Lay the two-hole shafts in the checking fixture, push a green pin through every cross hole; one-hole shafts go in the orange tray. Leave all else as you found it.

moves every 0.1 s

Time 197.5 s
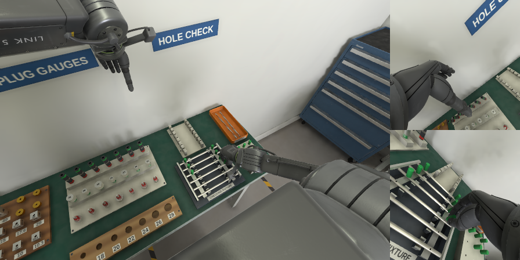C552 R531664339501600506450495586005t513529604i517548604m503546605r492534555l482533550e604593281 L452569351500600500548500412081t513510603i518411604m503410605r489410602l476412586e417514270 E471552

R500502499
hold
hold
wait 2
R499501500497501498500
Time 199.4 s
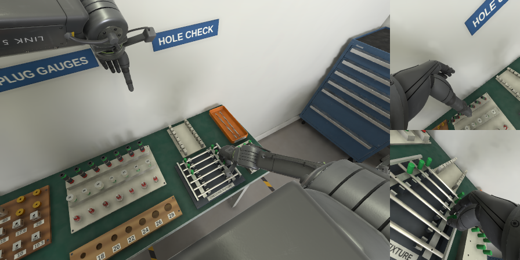C552 R531667339505600500450502587007t513528605i518548605m503546605r492534555l482533550e601595284 L452569351500600500548500412081t513510603i518411604m503410605r489410602l476412586e418514270 E471552

R500491499t500498500i500502499m500503500
R501484498501500501500
R505481496504500504500i500502500m500502500
R509483494507500507500t500499500i501502501m501503501
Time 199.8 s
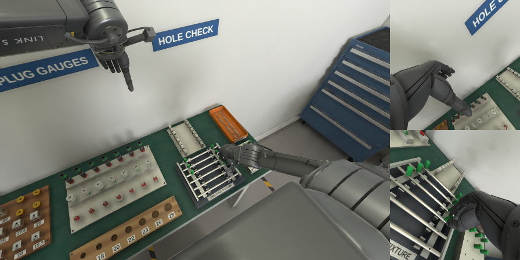C552 R531663339504600501450501587011t513526605i518550604m503549605r492534555l482533550e603593284 L452569351500600500548500412081t513510603i518411604m503410605r489410602l476412586e418514270 E471552

R511492493509500510500i502502501
R512500493510500510500t499500500i502502501m502502501
R509509494507500507500m502502500e504503478
R506513496504500504500
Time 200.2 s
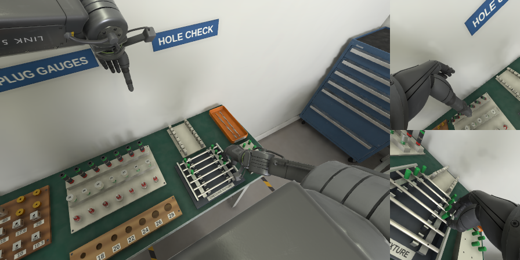C552 R534662338494599511451488586014t513526605i520552605m505552605r492534555l482533550e607591276 L452569351500600500548500412081t513510603i518411604m503410605r489410602l476412586e417514270 E471552

R502515498
R500515499
R500514499
R500511499i500501500
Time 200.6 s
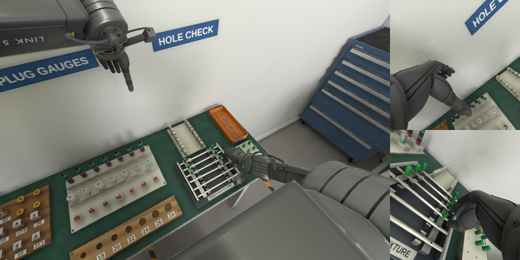C552 R535665338492599513451485586014t512526605i519552605m505553605r492534555l482533550e606593275 L452569352500600500548500412081t513510603i518411604m503410605r489410602l476412586e418514270 E471552

R501511497
Ri501502501
hold
Ri501502502
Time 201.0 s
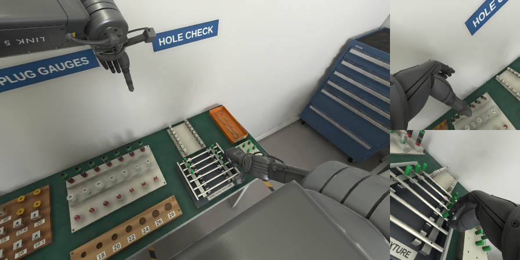C552 R535666339491599514451484586014t512526605i519552604m505553605r492534555l482533550e605593275 L452569352500600500548500412081t513510603i518411604m503410605r489410602l476412586e418514271 E471552

Ri501503502
hold
R501508497
R501505497i501504502
R503498500
R507491503498500498500i501504502
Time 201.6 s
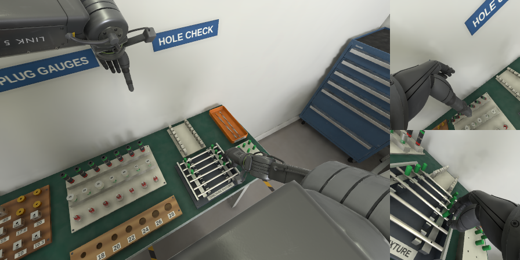C552 R535665339491599513451484586015t512526605i520554605m505553605r492534555l482533550e606593275 L452569352500600500548500412081t513510603i518411604m503410605r489410602l476412586e418514271 E471552

R517488511498500498500
R530488521497500497500i500500501
R542493528496500497500i500498499
R550498535496500497500i499497499
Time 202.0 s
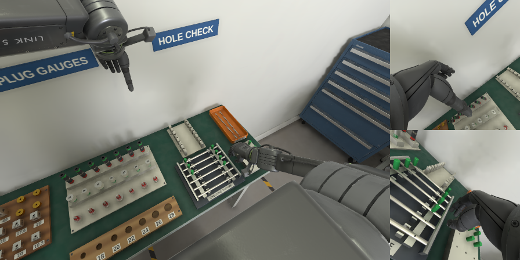C552 R543663343494599510451488586016t512526605i521555607m505553605r492534555l482533550e609584280 L452569351500600500548500412081t513510603i518411604m503410605r489410602l476412586e418514270 E471552

R552503536496500497500
R548506534497500498500
R539506528
R528506518
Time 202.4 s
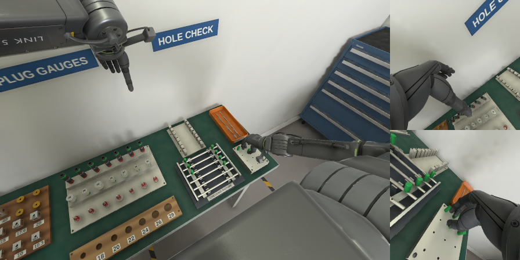C552 R558665354496600506450493587015t512526605i520553606m505553605r492534555l482533550e610574289 L452569351500600500548500412081t513510603i518411604m503410605r489410602l476412586e417514269 E471552

R517503510
hold
hold
hold
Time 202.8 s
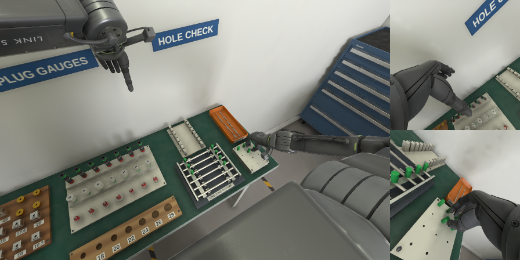C552 R563666357496600506451493587015t512526605i520553606m505553605r492534555l482533550e610573292 L452569351500600500548500412081t513510603i518411604m503410605r489410602l476412586e417514270 E471552

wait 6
R499499498
hold
hold
R499502498
R500504498
